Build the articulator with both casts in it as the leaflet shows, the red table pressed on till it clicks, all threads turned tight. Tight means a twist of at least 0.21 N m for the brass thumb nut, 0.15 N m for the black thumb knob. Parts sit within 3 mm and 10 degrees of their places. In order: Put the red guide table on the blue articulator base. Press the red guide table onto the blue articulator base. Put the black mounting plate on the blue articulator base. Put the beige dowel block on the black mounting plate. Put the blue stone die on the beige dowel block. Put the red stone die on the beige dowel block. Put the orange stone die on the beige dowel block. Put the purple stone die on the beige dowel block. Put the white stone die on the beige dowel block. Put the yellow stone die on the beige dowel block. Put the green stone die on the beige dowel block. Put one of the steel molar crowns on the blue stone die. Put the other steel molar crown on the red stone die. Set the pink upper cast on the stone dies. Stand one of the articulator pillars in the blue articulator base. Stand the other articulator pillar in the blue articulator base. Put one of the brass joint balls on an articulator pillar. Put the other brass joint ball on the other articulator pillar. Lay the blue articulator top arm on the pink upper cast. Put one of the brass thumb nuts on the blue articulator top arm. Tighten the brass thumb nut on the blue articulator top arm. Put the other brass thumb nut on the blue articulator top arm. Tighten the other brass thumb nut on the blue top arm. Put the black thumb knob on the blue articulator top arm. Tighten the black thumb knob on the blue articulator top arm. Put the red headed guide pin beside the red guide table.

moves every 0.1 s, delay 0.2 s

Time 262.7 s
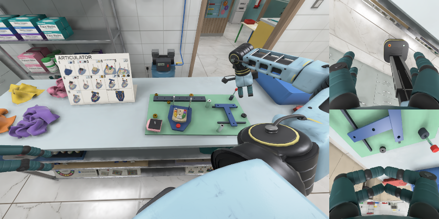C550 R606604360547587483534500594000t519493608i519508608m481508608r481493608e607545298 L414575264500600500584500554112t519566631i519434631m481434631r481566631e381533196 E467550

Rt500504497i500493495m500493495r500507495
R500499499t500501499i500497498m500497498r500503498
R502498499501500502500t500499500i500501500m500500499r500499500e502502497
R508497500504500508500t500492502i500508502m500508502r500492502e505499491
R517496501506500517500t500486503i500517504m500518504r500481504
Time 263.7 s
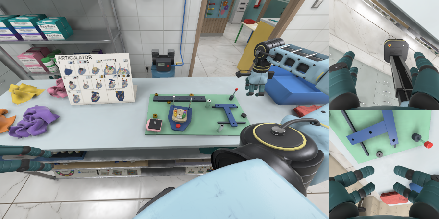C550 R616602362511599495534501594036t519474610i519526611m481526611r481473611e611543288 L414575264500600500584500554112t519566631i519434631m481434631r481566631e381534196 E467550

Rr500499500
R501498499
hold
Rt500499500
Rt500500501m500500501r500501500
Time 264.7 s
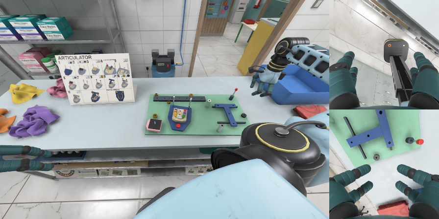C550 R619601362500600500534500594062t519460624i519538623m481538623r481462623e611543286 L414575264500600500584500554112t519566631i519434631m481434631r481566631e381533196 E467550

Rt500486502
Rt500493500
hold
R499499499500501500500t500499500
R497496501500504500500
R493493505500509500500
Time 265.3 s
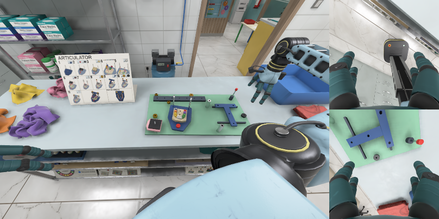C550 R619601362500600500534500594112t519434631i519566631m481566631r481434631e611543286 L414575264500600500584500554112t519566631i519434631m481434631r481566631e381533196 E467550

R482499515500522500500
R471509526500536500500
R461518536500549500500
R455523541500555500500
R452526543501558500500
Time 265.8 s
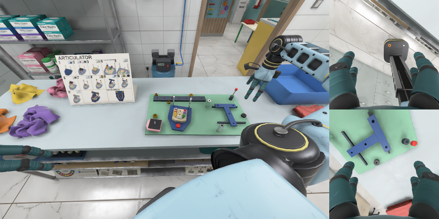C550 R612602369500600500560500580112t519434631i519566631m481566631r481434631e608546295 L414575264500600500584500554112t519566631i519434631m481434631r481566631e381533197 E467550

R453529542501558499500
R460536535501550499500
R470545526501538499500
R482544515501523500500
R491537507
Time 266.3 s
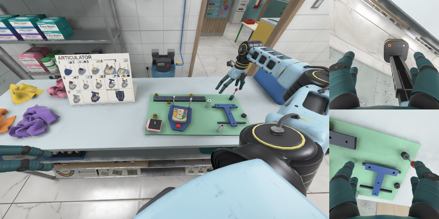C550 R594615387500600499599500511112t519434631i519566631m481566631r481434631e597556312 L414575264500600500584500554112t519566631i519434631m481434631r481566631e381533196 E467550

R497523501
hold
hold
R500499499501500499500
hold
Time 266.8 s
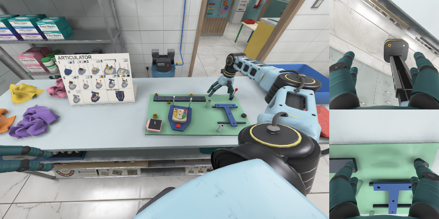C550 R590628390499600499600501497112t519434631i519566631m481566631r481434631e594559314 L414575264500600500584500554112t519566631i519434631m481434631r481566631e381533196 E467550

hold
hold
R500498498500493500500
R500496498500487500500
R500495498500482500500
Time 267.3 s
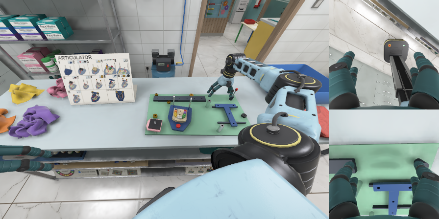C550 R590628390500600500600500497112t519434631i519566631m481566631r481434631e595559314 L414575264500600500584500554112t519566631i519434631m481434631r481566631e381533196 E467550

R500495499500481500500
R500497499500486500500
hold
hold
hold
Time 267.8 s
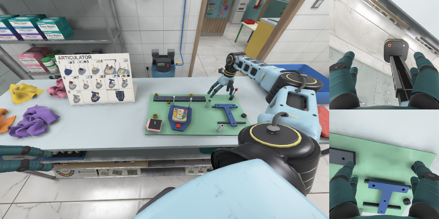C550 R591626390500600500598500520112t519434631i519566631m481566631r481434631e595559314 L414575264500600500584500554112t519566631i519434631m481434631r481566631e381533196 E467550

hold
R499491498
R499482498
R500470498
R499463498500499500500
R495460494500493500500
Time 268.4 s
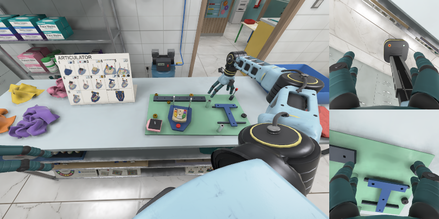C550 R590623390500600500598500521112t519434631i519566631m481566631r481434631e596557314 L414575264500600500584500554112t519566631i519434631m481434631r481566631e381533196 E467550

R488460489500485500500
R477461481500472501500
R468461473500460500500
R460461467500450500500
R458460464499446500500
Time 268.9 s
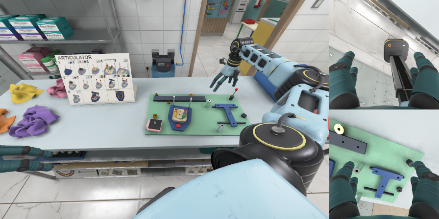C550 R586606386500600501591500542112t519434631i519566631m481566631r481434631e600553309 L414575264500600500584500554112t519566631i519434631m481434631r481566631e381533196 E467550

R459462464499448501500
R463466467498452501500
R471479475498464501500
R481492484498476500500
R490500491499488500500
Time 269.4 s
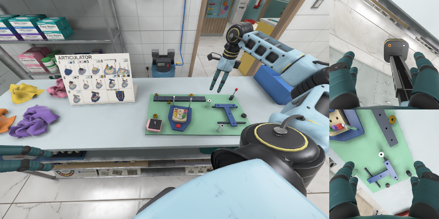C550 R569591372500600501539499592112t519434631i519566631m481566631r481434631e603549305 L414575264500600500584500554112t519566631i519434631m481434631r481566631e381533196 E467550

hold
hold
hold
hold
B498497500
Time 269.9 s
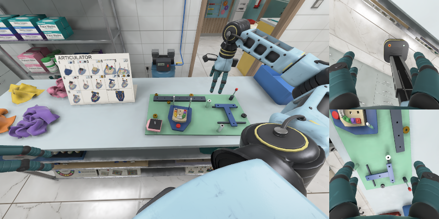C550 R565590370500600500524500597112t519434631i519566631m481566631r481434631e603549305 L414575264500600500584500554112t519566631i519434631m481434631r481566631e381533196 E467550

B494491500
B489484500
B485477500
B481471500
B478466500
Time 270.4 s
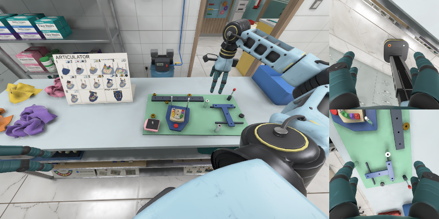C550 R566590369501600500524500597112t519434631i519566631m481566631r481434631e605549304 L414576264500600500584500554112t519566631i519434631m481434631r481566631e383533196 E467550

B474461500
B471456500
B468451500
B466447500
B464445500
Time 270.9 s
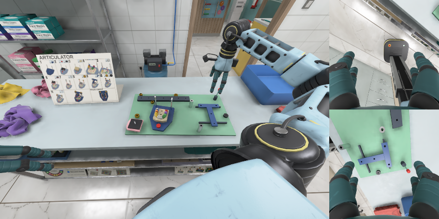C550 R565590369501600500524500597112t519434631i519566631m481566631r481434631e604549304 L414575264500600500584500554112t519566631i519434631m481434631r481566631e382533196 E467550

B462443500
B461441500
B461440500
B461440500
B461441500
